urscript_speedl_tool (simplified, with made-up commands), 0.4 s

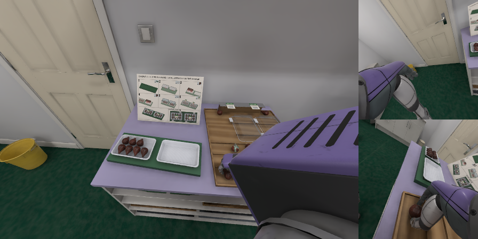R 216 546 239, 7 100 -3, -92 8 39, 20, tips 15 22 124, 15 70 125, 6 43 73, -10 40 64. L -546 178 -119, 0 100 0, 57 0 -82, 96, tips 15 12 123, 21 -106 124, 4 -106 125, -13 -107 122. Base. Head -34 42. Camera 1359, 0 68 74, 100 0 0

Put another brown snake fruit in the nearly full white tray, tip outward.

right: speedl(in_tool([-0.002, -0.005, -0.089, 0.00, 0.00, 0.00]), a=5)
right: rq_move(247)
right: set_thumb([0.000, 0.005, -0.001])
right: set_index([0.000, -0.007, 0.000])
right: set_middle([0.000, 0.000, -0.006])
right: set_ring([0.000, 0.000, -0.006])
left: speedl(in_tool([0.000, 0.000, 0.000, 0.00, 0.00, 0.00]), a=5)
left: rq_move(0)
left: set_thumb([0.000, 0.000, 0.000])
left: set_index([0.000, 0.000, 0.000])
left: set_middle([0.000, 0.000, 0.000])
left: set_ring([0.000, 0.000, 0.000])
set_base([0.000, 0.000, 0.000])
set_head([0.00, 0.00])
